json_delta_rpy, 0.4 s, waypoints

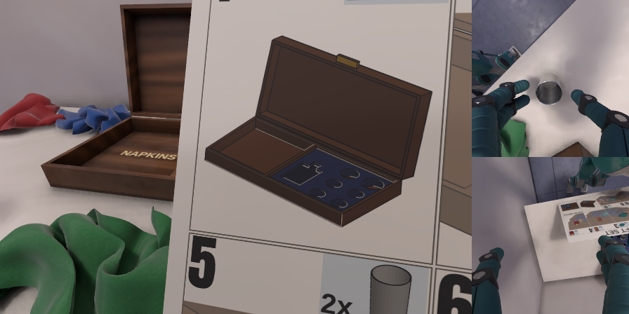R 310 -393 475, 0 0 -100, 0 100 0, 126, tips 0 -75 146, 12 74 147, -12 74 147. L 204 413 62, -1 0 -100, 61 79 0, 57, tips 0 38 146, 12 -37 147, -12 -37 146. Base. Head 17 29. Camera 195 27 205, 84 26 -48, 30 -96 0

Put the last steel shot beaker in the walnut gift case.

{"right": {"position": {"x": -0.9, "y": 0.2, "z": -0.5}}, "left": {"position": {"x": 0.0, "y": 0.0, "z": -12.0}, "rotation": {"roll": -0.1, "pitch": 0.2, "yaw": -0.4}, "thumb": {"thumb_x": 0.0, "thumb_y": -0.1, "thumb_z": 0.0}, "index": {"index_x": 0.0, "index_y": -0.3, "index_z": 0.0}, "middle": {"middle_x": 0.0, "middle_y": -0.3, "middle_z": 0.0}}, "base": {"forward": -0.2, "left": 0.3, "turn_left": 0.0}, "head": {"pan": -0.1, "tilt": -0.1}}
